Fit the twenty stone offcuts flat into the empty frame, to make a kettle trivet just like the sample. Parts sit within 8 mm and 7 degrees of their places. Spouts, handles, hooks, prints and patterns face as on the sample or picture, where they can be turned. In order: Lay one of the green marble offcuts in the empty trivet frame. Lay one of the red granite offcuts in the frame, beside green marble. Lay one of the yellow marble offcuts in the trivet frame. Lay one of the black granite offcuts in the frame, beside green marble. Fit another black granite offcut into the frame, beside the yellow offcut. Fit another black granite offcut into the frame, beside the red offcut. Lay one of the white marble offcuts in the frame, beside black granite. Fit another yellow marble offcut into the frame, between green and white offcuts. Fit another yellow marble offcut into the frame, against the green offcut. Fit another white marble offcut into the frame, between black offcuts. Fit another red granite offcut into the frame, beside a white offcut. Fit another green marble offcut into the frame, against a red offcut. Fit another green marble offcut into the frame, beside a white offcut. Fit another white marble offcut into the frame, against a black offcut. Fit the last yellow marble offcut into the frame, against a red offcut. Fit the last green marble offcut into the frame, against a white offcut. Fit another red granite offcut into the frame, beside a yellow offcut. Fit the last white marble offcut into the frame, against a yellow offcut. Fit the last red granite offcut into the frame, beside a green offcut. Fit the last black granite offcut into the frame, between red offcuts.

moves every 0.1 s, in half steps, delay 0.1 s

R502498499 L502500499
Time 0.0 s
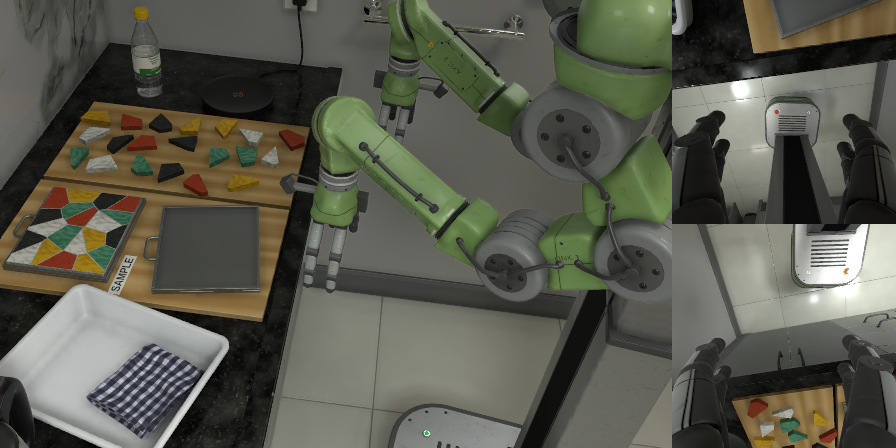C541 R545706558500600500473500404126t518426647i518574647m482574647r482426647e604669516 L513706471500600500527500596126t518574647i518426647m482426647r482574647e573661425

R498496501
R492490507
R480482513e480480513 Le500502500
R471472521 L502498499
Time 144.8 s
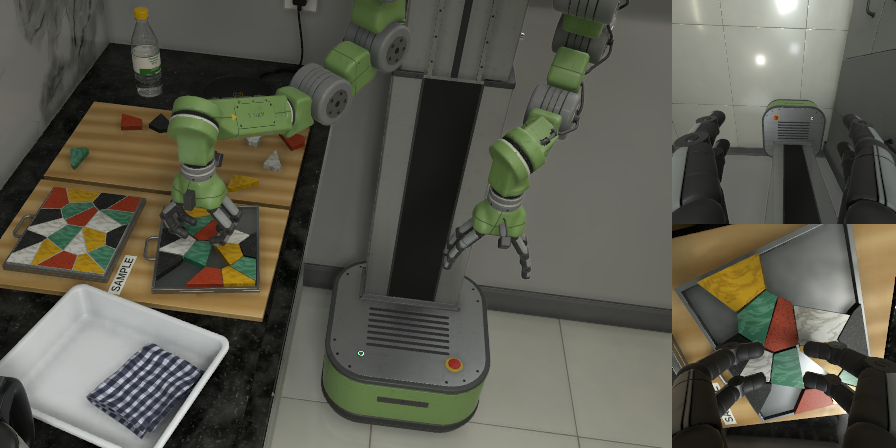C541 R454731506500600500597500475037t519474630i518527630m482528630r482472631e507685559 L589736500500600500401500511126t518574647i518426647m482426647r482574647e625692566

R510494607500474500500t500500499i500497499m500497499r500503499
R513496621502470499500t500499501i500500501m500499501r500501501
R517498628502468499500t500499500i500498500m500498500r500502500
R519500632502466499500t500502500i500495499m500495499r500505499
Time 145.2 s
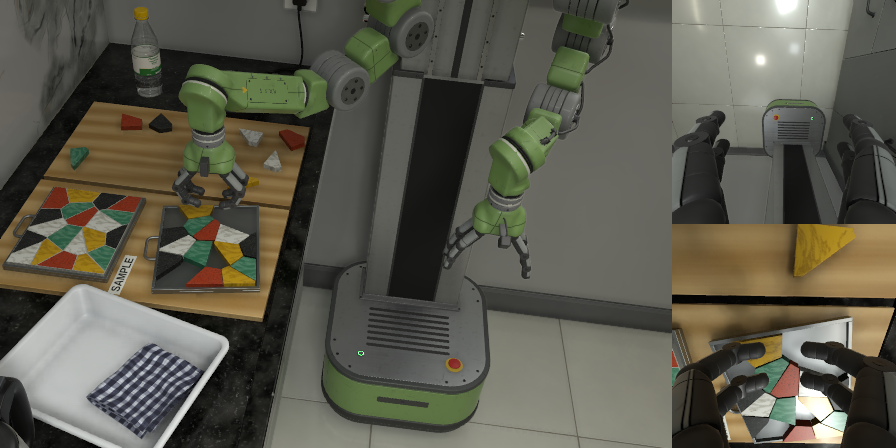C541 R457729530500600499600500495034t519475630i518525630m482525630r482475630e516685572 L589736500500600500401500511126t518574647i518426647m482426647r482574647e625692566

R520500633503466501500t500501500i500500501m500500501r500499500e563498547
R521500632503468501500r500498501e562504534
R524500633502468499500i500503501m500503501r500497501e560506521
R526500632502466499500
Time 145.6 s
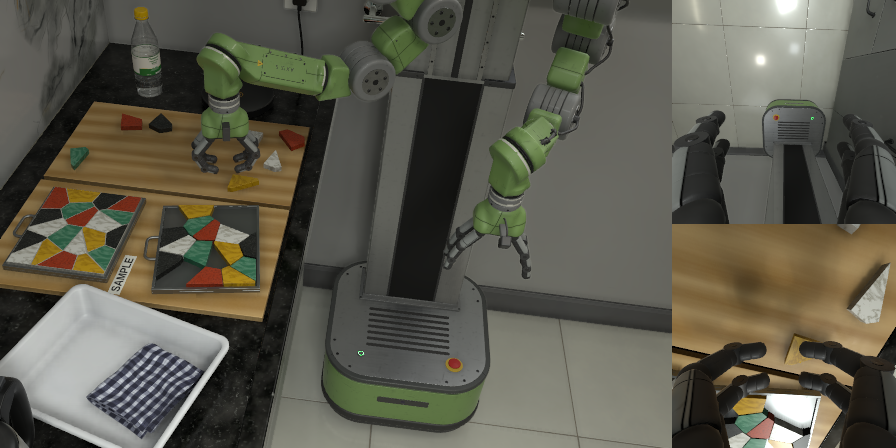C541 R461729558499600499598501519032t519476630i518524631m482524631r482476630e530684583 L589736500500600500401500511126t518574647i518426647m482426647r482574647e625692566

R528502628504466500500
R530502614504470500500
R528502599502476499500
R522506580502480499500
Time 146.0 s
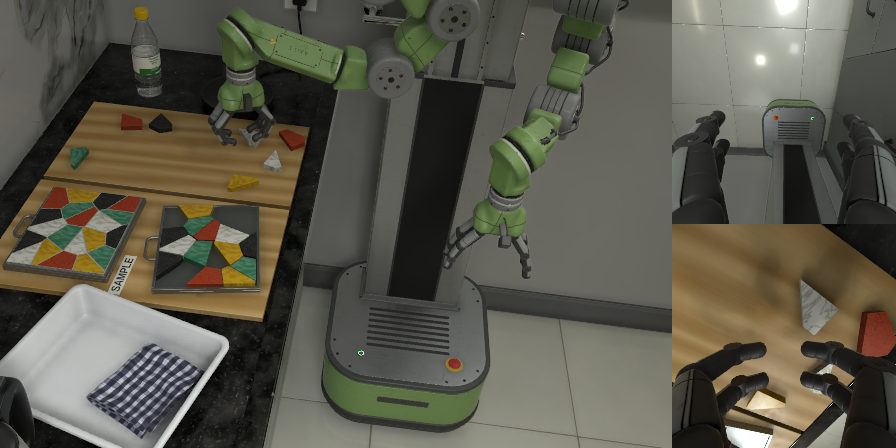C541 R467729583500600499591501541033t519476630i518525631m482525631r482475631e542682583 L589736500500600500401500511126t518574647i518426647m482426647r482574647e625692566

R518514561503484501500
R514516541502490499500
R507512526502494499500
R502506512
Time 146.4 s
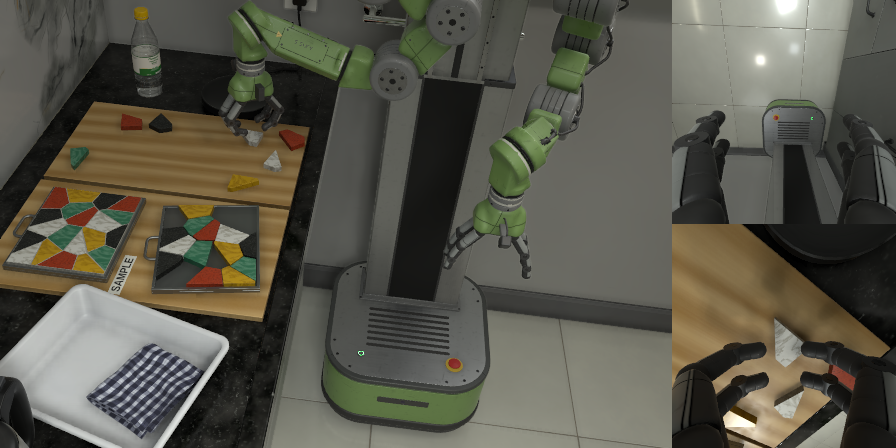C541 R470732595500600499587501550033t519476630i518525631m482525631r482475631e545681579 L589736500500600500401500511126t518574647i518426647m482426647r482574647e625693566

R502504503
hold
hold
hold
hold
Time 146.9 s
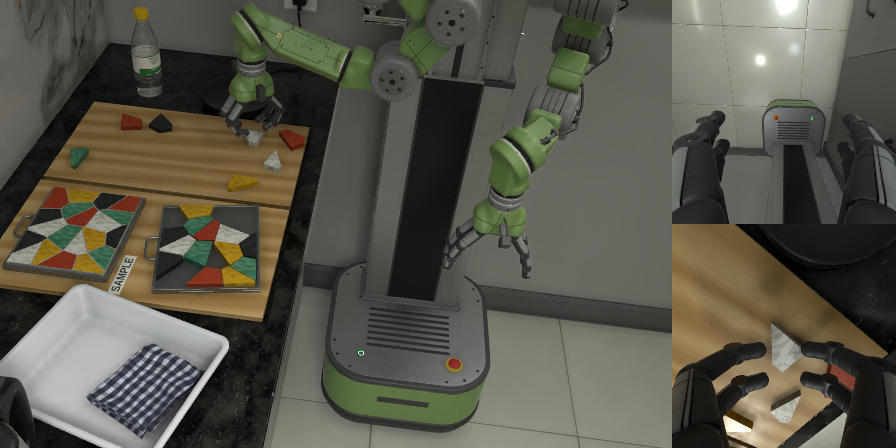C541 R470733595500600500586500551033t519476630i518525631m482525631r482475631e545681579 L589736500500600500401500511126t518574647i518426647m482426647r482574647e625693566

hold
R498502501
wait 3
R501506502e500510500
R501512502
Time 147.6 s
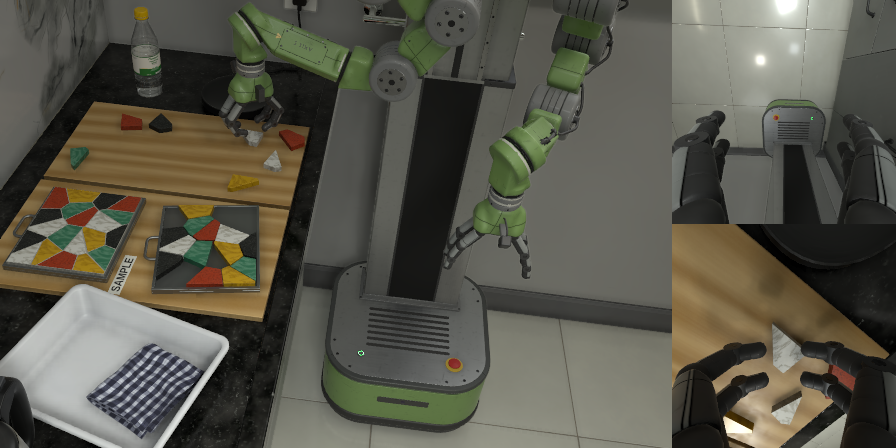C541 R470733595500600500586500551033t519476630i518525631m482525631r482475631e544682579 L589736500500600500401500511126t518574647i518426647m482426647r482574647e625693566

R501516502
R498518501
R500518500
R501512502t500504500i500497500m500497500r500503500
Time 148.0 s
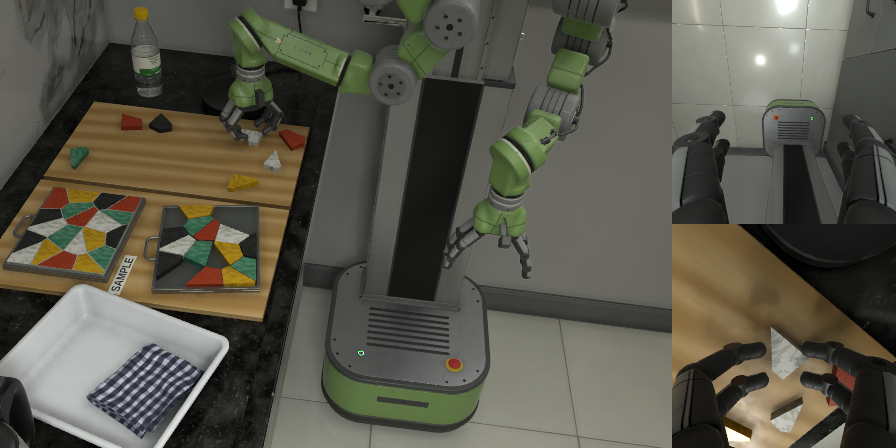C541 R470736596500600500586500551033t519476630i518525631m482525631r482475631e544684579 L589736500500600500401500511126t518574647i518426647m482426647r482574647e625693565

R501506502t500506500i500495500m500495500r500505500
hold
Ri500495500m500495500r500505500
Ri500495500m500495500r500505500
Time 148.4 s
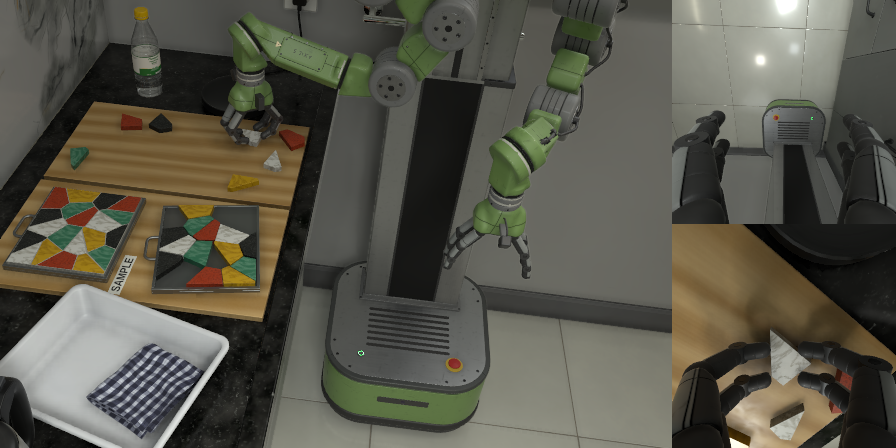C541 R470738596500600500586500551024t519481630i518521630m482521631r482479631e545685579 L589736500500600500401500511126t518574647i518426647m482426647r482574647e625693565

Rt500501500i500495500m500500499r500501500
Rt500498500i500498499m500497499r500503499
Rt500500499i500495497m500494497r500506497
Rt500499499i500497498m500496498r500504498
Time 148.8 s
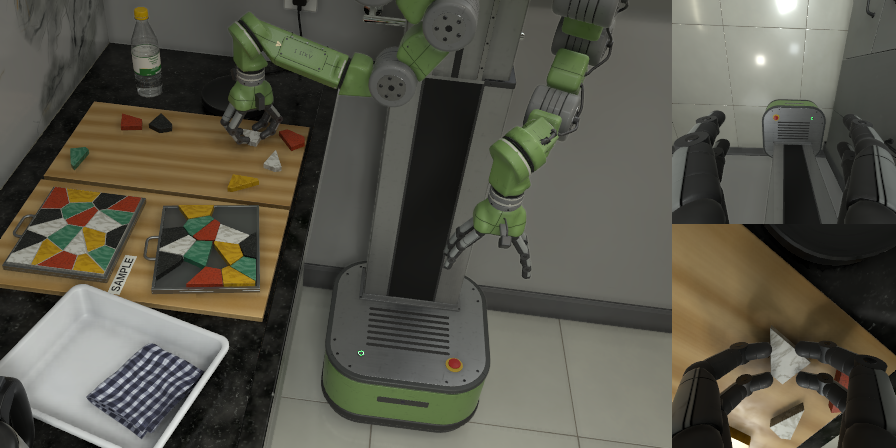C541 R470738596500600500586500551022t519481631i518519631m482520631r482480631e545685579 L589736500500600500401500511126t518574647i518426647m482426647r482574647e625693565

R500496500t500500499i500497498
R500490500
R501482502
R500478500500502500500
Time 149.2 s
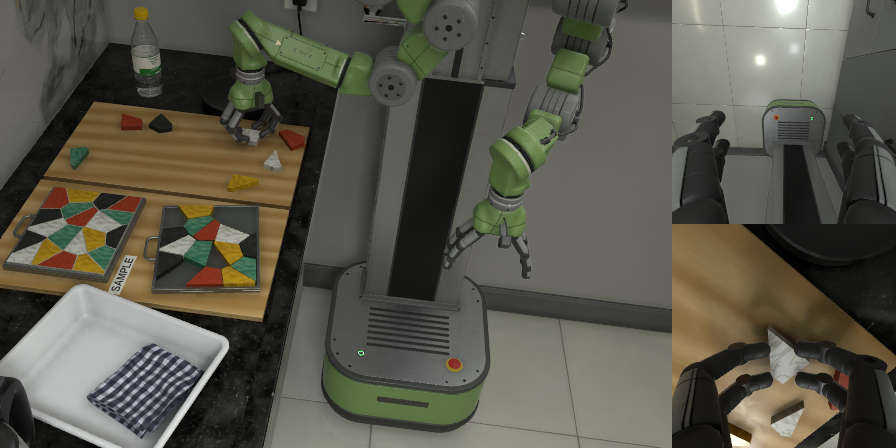C541 R470737595500600500586500551022t519480630i518518630m482520630r482480631e544685579 L589736500500600500401500511126t518574647i518426647m482426647r482574647e625693565

R493474495500504500500
R483472486500506500500
R468474472500512500500
R455478456500518500500
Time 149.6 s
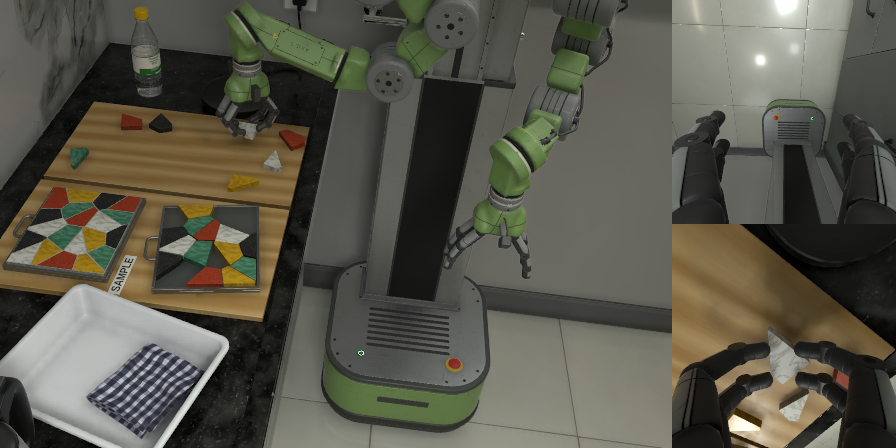C541 R467731593500600500588500547022t519480630i518518630m482520630r482480631e543683580 L589736500500600500401500511126t518574647i518426647m482426647r482574647e625693565

R441484439500524500500m500497499
R433490421500528500500
R431494406498532501500
R436498394498534501500t500502499m500496498r500505498
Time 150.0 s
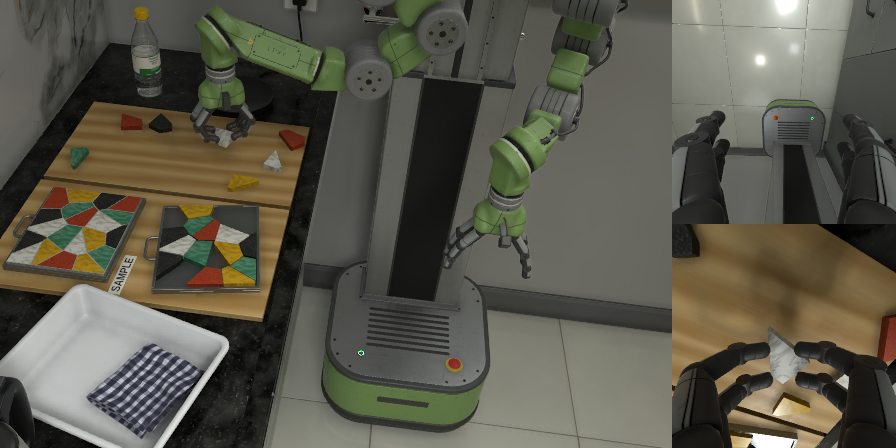C541 R454729578500600501595499530022t519479630i518518630m482520630r482480631e531684582 L589736500500600500401500511126t518574647i518426647m482426647r482574647e625693565

R442498388498536501500i500497499m500495498
R449498384499536503500r500506497
R456498380499536503500
R464498378498536501500
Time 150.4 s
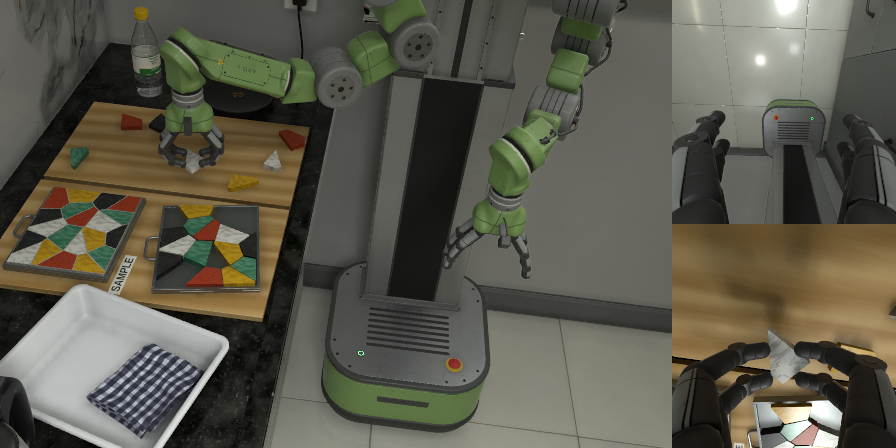C541 R442729554500600501600500504022t519480630i518518630m482520630r482480631e514686578 L589736500500600500401500511126t518574647i518426647m482426647r482574647e625693566

R472498376497536502500
R476498376497536502500
R484498374498536501500
R491498374498536501500
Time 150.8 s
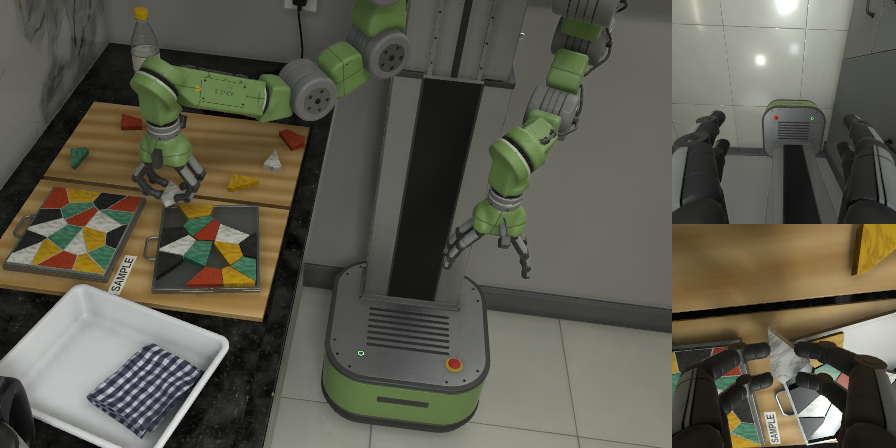C541 R435729527501600501597499477022t519480630i518518630m482520630r482480631e500687566 L589736500500600500401500511126t518574647i518426647m482426647r482574647e625693566

R500498374497536504500
R508498376497536502500
R517498387497532502500
R523496402498528501500
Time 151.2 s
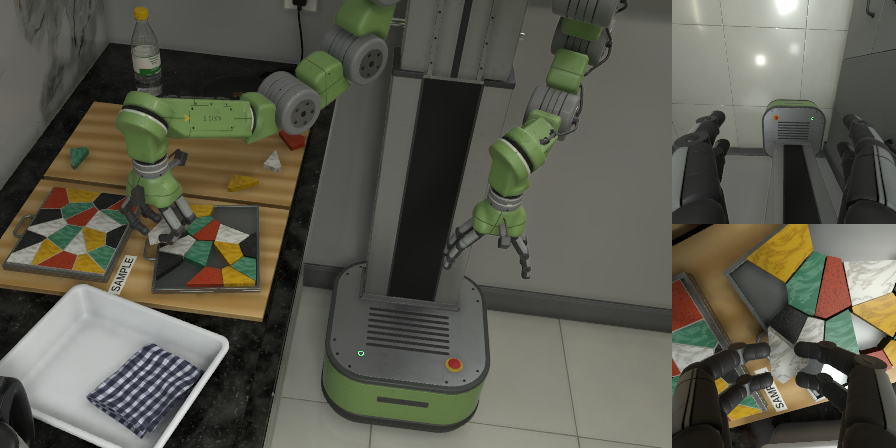C541 R436729499501600501588500452022t519480630i518518630m482520630r482480631e492685550 L589736500500600500401500511126t518574647i518426647m482426647r482574647e625693566

R526498424498524501500
R526500444497518502500
R522504465497512502500
R516508480498508501500
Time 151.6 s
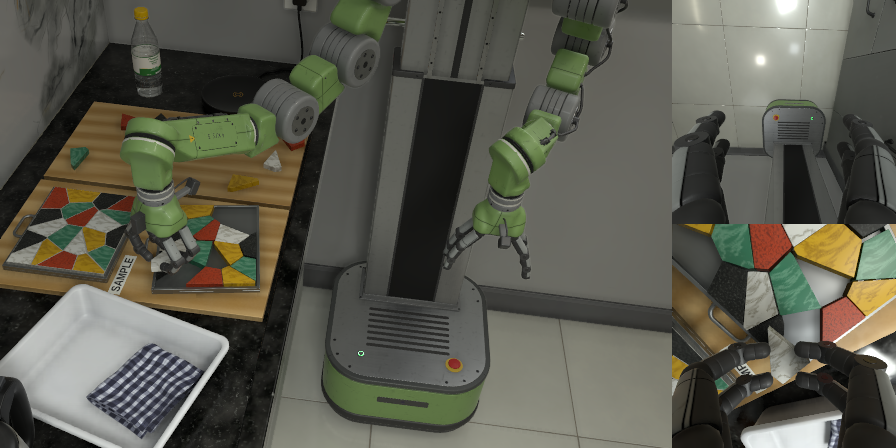C541 R441729483500600501579501439022t519480630i518518630m482520630r482480631e491683540 L589736500500600500401500511126t518574647i518426647m482426647r482574647e625693566

R509512492
R505510497
R504506500
hold
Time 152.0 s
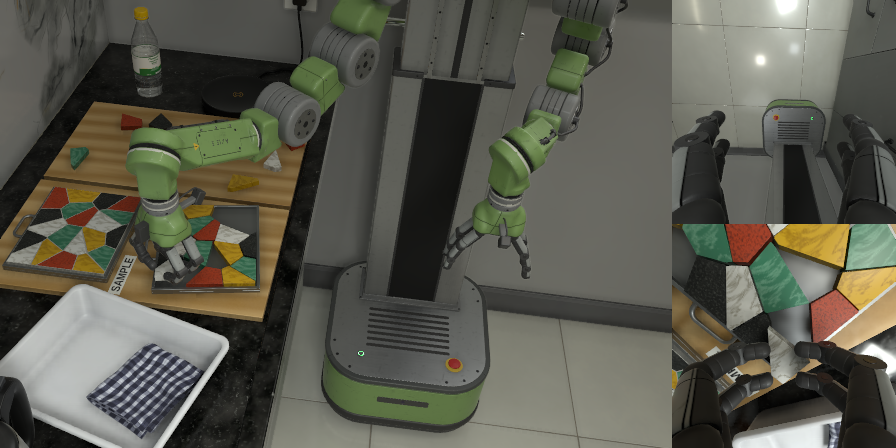C541 R442731481500600501578500437022t519480630i518518630m482520630r482480631e492684538 L589736500500600500401500511126t518574647i518426647m482426647r482574647e625693566

Rr500505498
hold
R501498502
hold
R501498502500502500500
hold
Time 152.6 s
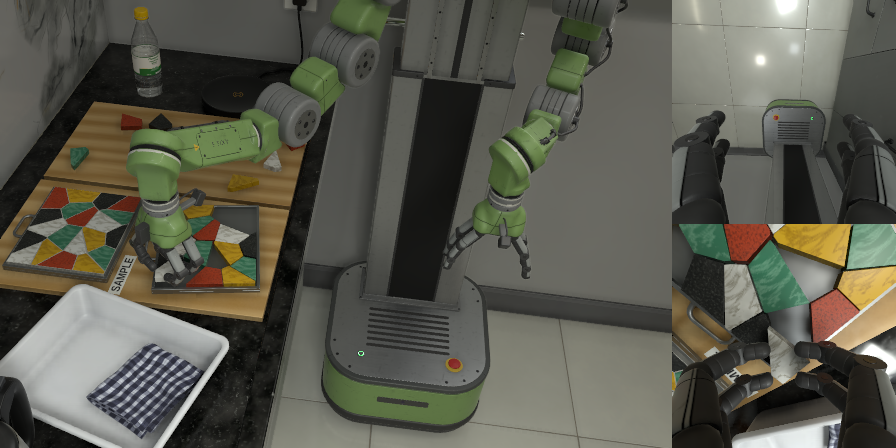C541 R442732481500600500578500437022t519480630i518518630m482520630r482480631e492684538 L589736500500600500401500511126t518574647i518426647m482426647r482574647e625693566

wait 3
R504496503
R504494503
R504496503
hold
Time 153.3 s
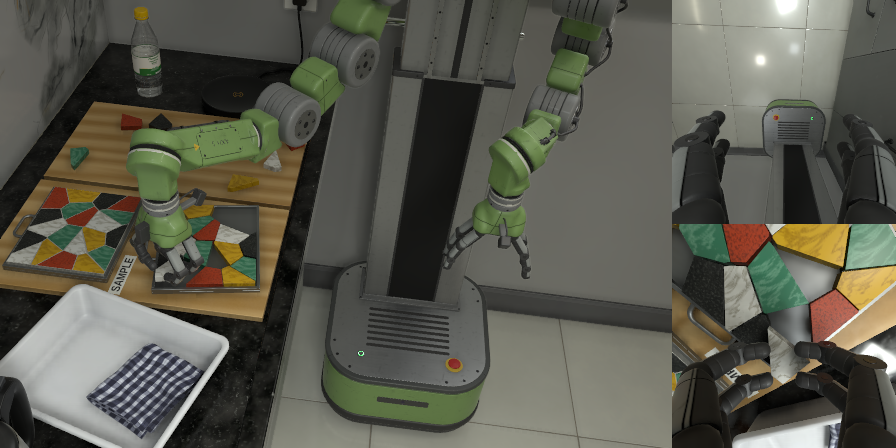C541 R442732481500600501577500436022t519480630i518518630m482520630r482480631e492684538 L589736500500600500401500511126t518574647i518426647m482426647r482574647e625693566

hold
hold
R503498501500502500500
R503502501
R503504501500502500500
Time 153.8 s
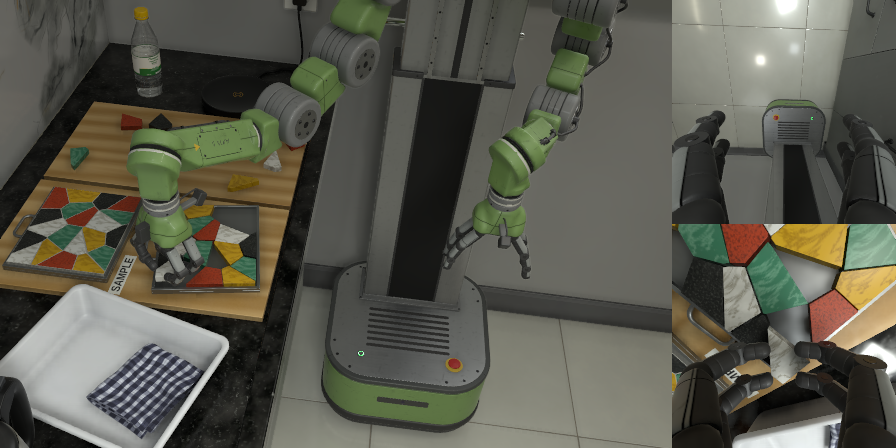C541 R443732481500600501577500436022t519480630i518518630m482520630r482480631e492684538 L589736500500600500401500511126t518574647i518426647m482426647r482574647e625693566

R503506501
R503508501498502501500
R501508502
R499506503
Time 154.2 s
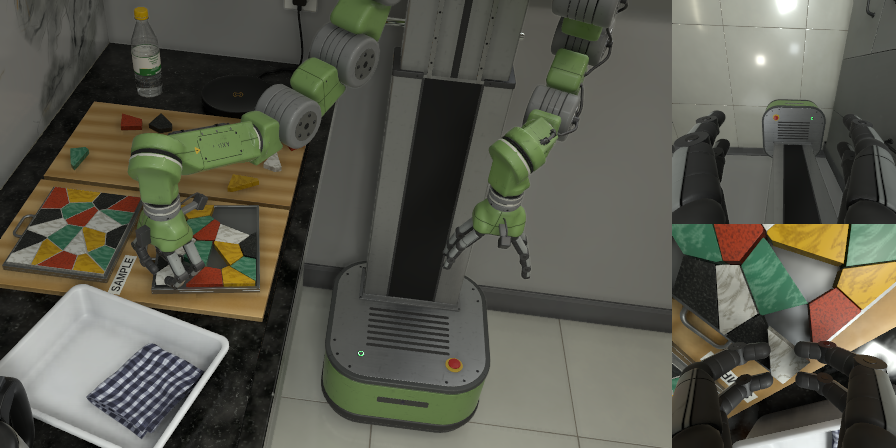C541 R443734481500600500576500435022t519480630i518518630m482520630r482480631e492685539 L589736500500600500401500511126t518574647i518426647m482426647r482574647e625693566

R499506503m500496498r500504498
R501504502t500501500i500499500m500499500r500501500
Rt500499500i500501500m500501500r500499500
Rt500498500i500502500m500502500r500498500
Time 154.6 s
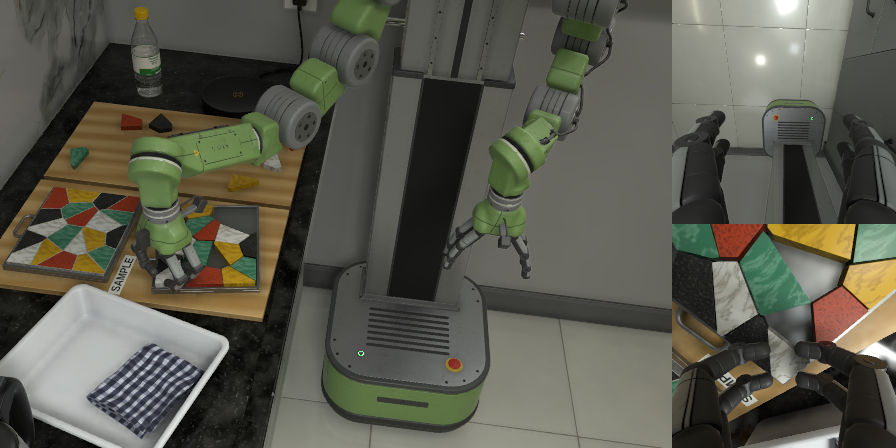C541 R442736481500600500576500435022t519480630i518518630m482520631r482480631e492686539 L589736500500600500401500511126t518574647i518426647m482426647r482574647e625693566

hold
Ri500503500m500502500
hold
Rt500500501i500502500
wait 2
R503490501
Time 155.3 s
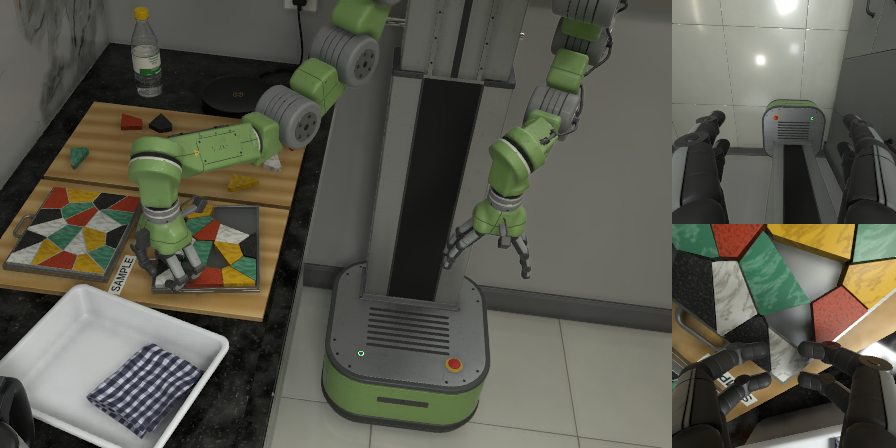C541 R442736481500600500576500435028t519478631i518522630m482522631r482478631e492686539 L589736500500600500401500511126t518574647i518426647m482426647r482574647e625693566

R503482501
R501470502
R502460503
R501456502
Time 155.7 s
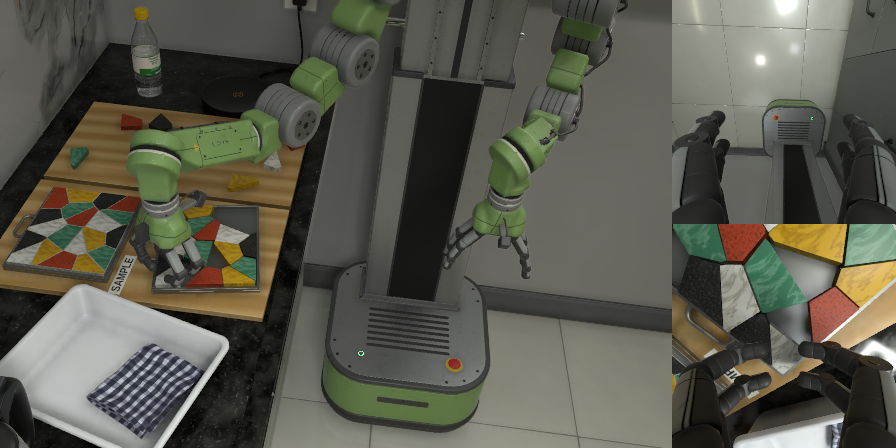C541 R442731481500600500576500435028t519478631i518522630m482522631r482478631e492684539 L589736500500600500401500511126t518574647i518426647m482426647r482574647e625693566

R503462501
R503474501
R504484503
hold
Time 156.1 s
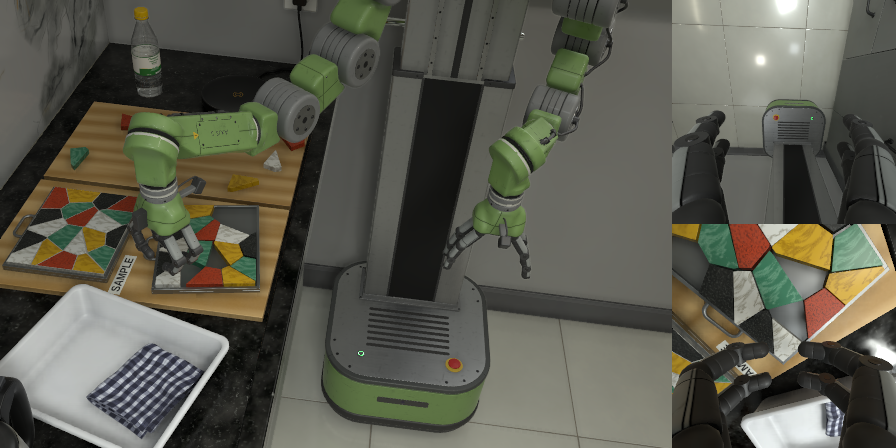C541 R442725481500600500576500435028t519478631i518522630m482522631r482478631e491681538 L589736500500600500401500511126t518574647i518426647m482426647r482574647e625693566

hold
R501498502
hold
B501500500
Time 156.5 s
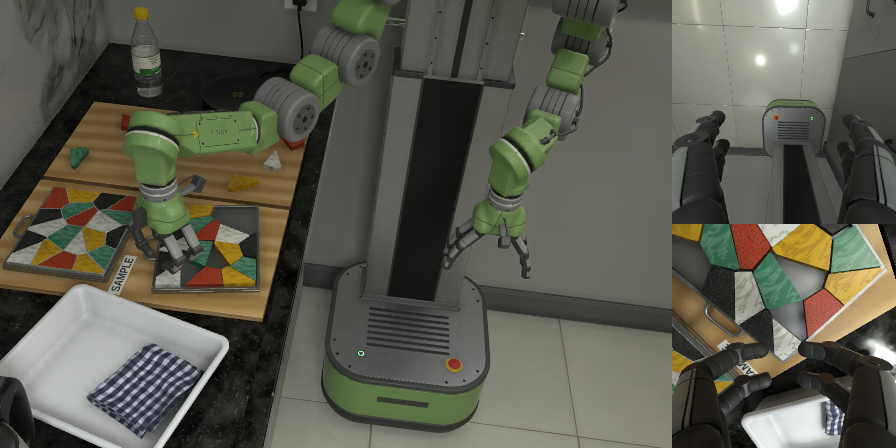C541 R442724481500600500576500435028t519478631i518522630m482522631r482478631e491681538 L589736500500600500401500511126t518574647i518426647m482426647r482574647e625693566

B508500499
B520500498
B529500498
B531500498
